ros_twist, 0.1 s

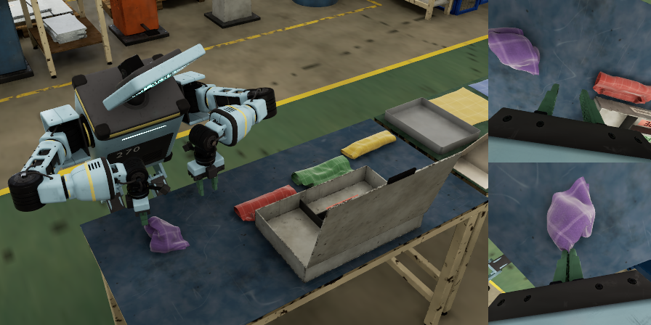R 430 -131 98, 0 1 -100, 96 -30 0, 2. L 482 84 173, 0 1 -100, -2 100 1, 41. Base. Camera 1649 -501 1272, -67 42 -61, 54 84 -1

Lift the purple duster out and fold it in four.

right_twist: {linear: {x: -0.054, y: -0.060, z: -0.069}, angular: {x: -0.04, y: 0.00, z: -0.20}}
right_gripper: {position: 0.000}
left_twist: {linear: {x: -0.008, y: -0.107, z: -0.053}, angular: {x: 0.00, y: 0.00, z: 0.00}}
left_gripper: {position: 0.041}
cmd_vel: {linear: {x: 0.000, y: 0.000}, angular: {z: 0.00}}
